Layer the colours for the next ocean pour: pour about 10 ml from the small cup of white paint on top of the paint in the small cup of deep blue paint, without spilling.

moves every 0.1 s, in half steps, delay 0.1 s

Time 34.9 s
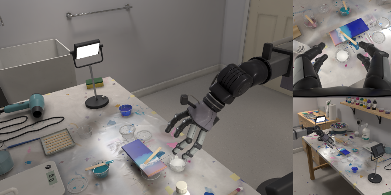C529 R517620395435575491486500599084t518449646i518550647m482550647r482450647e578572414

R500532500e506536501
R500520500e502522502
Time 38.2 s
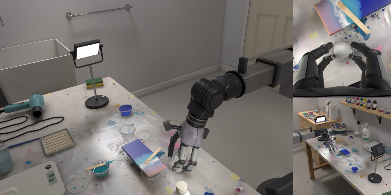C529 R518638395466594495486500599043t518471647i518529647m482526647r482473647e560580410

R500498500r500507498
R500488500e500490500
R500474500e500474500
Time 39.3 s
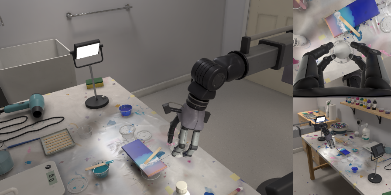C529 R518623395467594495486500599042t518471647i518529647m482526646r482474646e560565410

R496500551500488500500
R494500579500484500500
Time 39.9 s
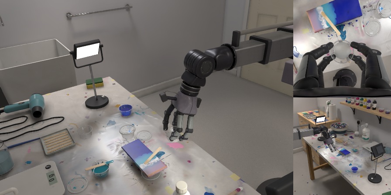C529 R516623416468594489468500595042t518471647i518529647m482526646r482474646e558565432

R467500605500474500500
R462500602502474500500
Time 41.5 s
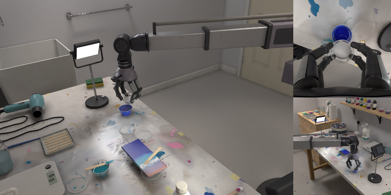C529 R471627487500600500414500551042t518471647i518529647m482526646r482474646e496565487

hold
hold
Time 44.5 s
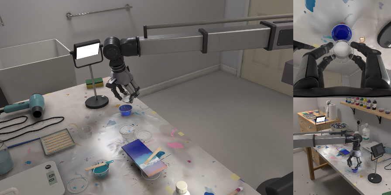C529 R470625485513597522414500551042t518471647i518529647m482526646r482474646e488565474

R500496498508500497500
R500496498508500497500
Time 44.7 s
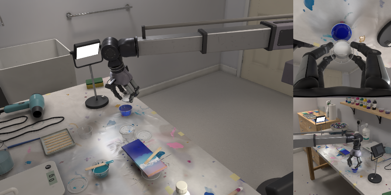C529 R470624485515596524414500551042t518471647i518529647m482526646r482474646e486565472

R498496498507500495500
R498494498507500495500
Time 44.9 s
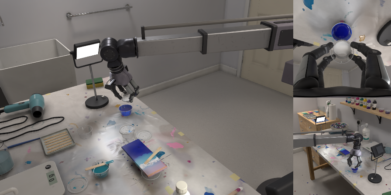C529 R470624485516595527414499551042t518471647i518529647m482526646r482474646e486565471

R498494498505500495500
R500494498505500495500
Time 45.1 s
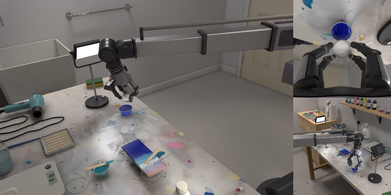C529 R470624485517594529414500551042t518471647i518529647m482526646r482474646e484566469

R500494498508500497500
R500494498508500497500
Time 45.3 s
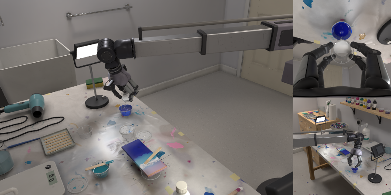C529 R470623485519593531414500551042t518471647i518529647m482526646r482474646e483565468

R500494498507500495500
R498494498507500495500
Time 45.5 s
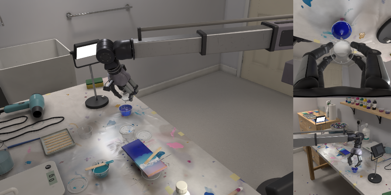C529 R470622485520592534414500551042t518471647i518529647m482526646r482474646e483565466

R498494498505500495500
R500492498506500497500
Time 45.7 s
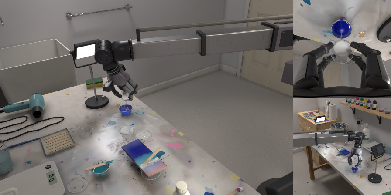C529 R470621484522590537414500551042t518471647i518529647m482526646r482474646e481566465

R500492498508500497500
R500492498507500495500
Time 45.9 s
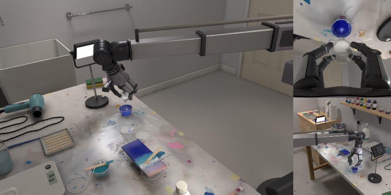C529 R470620484523589539414500551042t518471647i518529647m482526646r482474646e481565464

R498492498507500495500
R498492498505500495500
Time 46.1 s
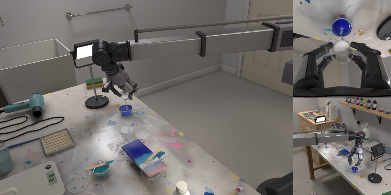C529 R470620484525588541414500551042t518471647i518529647m482526646r482474646e480566462

R500492498506500497500
R500490500508500497500
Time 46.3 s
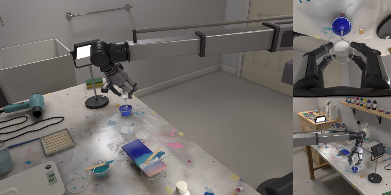C529 R470619484526586543414500551042t518471647i518529647m482526646r482474646e478566461

R500490498505500495500
R498494498504500498500
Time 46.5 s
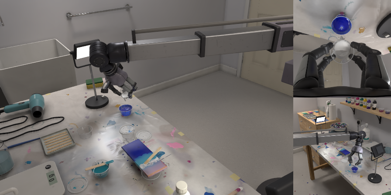C529 R470618484527585546414500551042t518471647i518529647m482526646r482474646e478566459

hold
hold
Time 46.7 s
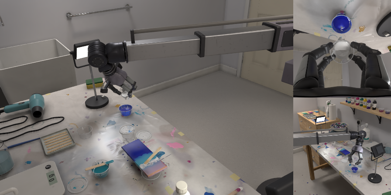C529 R470617484528584547414500551042t518471647i518529647m482526646r482474646e477565459

hold
hold
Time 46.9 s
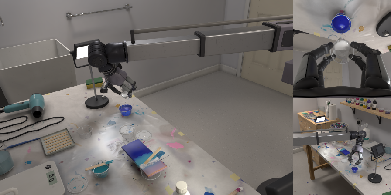C529 R470617484528584547414500551042t518471647i518529647m482526646r482474646e477565459

hold
hold
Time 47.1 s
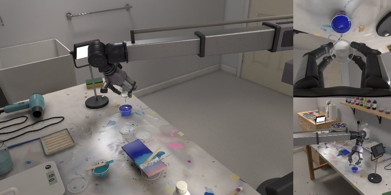C529 R470617484528584547414500551042t518471647i518529647m482526646r482474646e477565459

R502504500498500500500
R502514502489500505500
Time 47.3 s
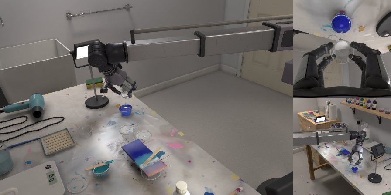C529 R470617484528584547414500551042t518471647i518529647m482526646r482474646e477565459

R503524506479500513500
R505526507474500515500
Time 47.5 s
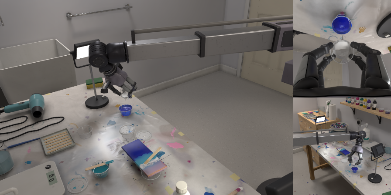C529 R470618484527586544414500551042t518471647i518529647m482526646r482474646e478566460

R505524507474500515500
R503522508474500515500
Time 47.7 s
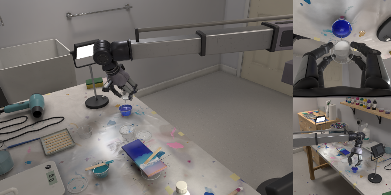C529 R470621484522591536414500551042t518471647i518529647m482526646r482474646e482565465

R503520506474500515500
R503516506474500515500
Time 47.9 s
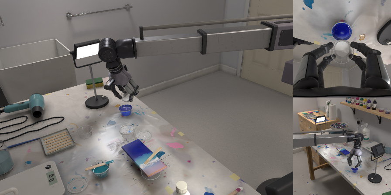C529 R470624485516595527414500551042t518471647i518529647m482526646r482474646e485565471

R503512506474500515500
R503510506474500515500
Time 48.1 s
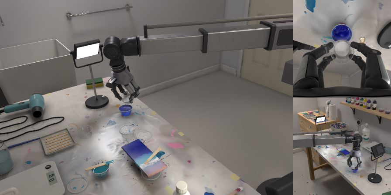C529 R470626485510598517414500551042t518471647i518529647m482526646r482474646e489565476

R502506504476500515500
R502502504485500510500
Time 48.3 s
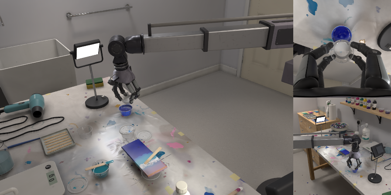C529 R471627485504600507414500551042t518471647i518529647m482526646r482474646e493565482

hold
hold
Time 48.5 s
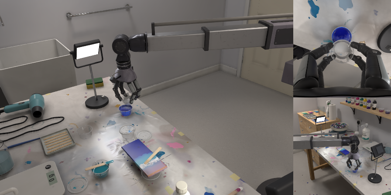C529 R471627486500600500414500551042t518471647i518529647m482526646r482474646e496566486

R500500498
hold
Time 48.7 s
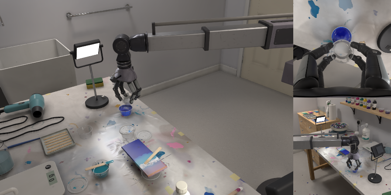C529 R471627486500600500414500551042t518471647i518529647m482526646r482474646e496566486

hold
hold
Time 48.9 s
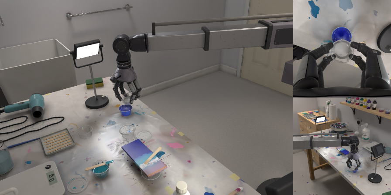C529 R471627486500600500414500551042t518471647i518529647m482526646r482474646e496566486

hold
hold
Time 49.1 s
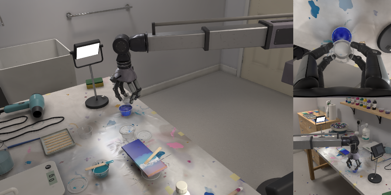C529 R471627486500600500414500551042t518471647i518529647m482526646r482474646e496566486

hold
hold
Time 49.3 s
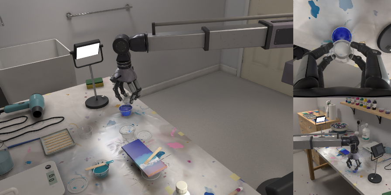C529 R471627486500600500414500551042t518471647i518529647m482526646r482474646e496566486

hold
hold
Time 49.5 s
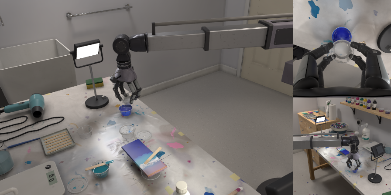C529 R471627486500600500414500551042t518471647i518529647m482526646r482474646e496566486

hold
hold
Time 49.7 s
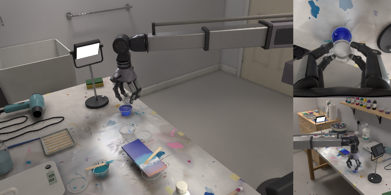C529 R471627486500600500414500551042t518471647i518529647m482526646r482474646e496566486

hold
hold
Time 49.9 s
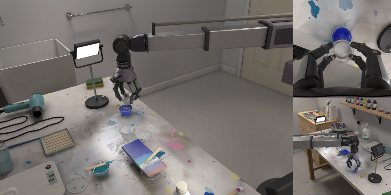C529 R471627486500600500414500551042t518471647i518529647m482526646r482474646e496566486

hold
hold
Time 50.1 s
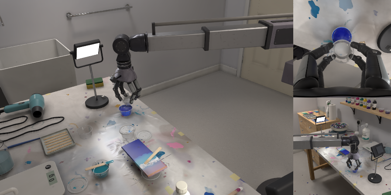C529 R471627486500600500414500551042t518471647i518529647m482526646r482474646e496566486

hold
hold
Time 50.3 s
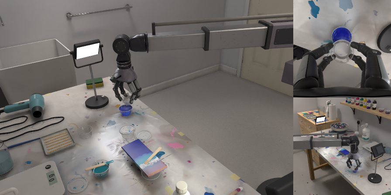C529 R471627486500600500414500551042t518471647i518529647m482526646r482474646e496566486

hold
hold
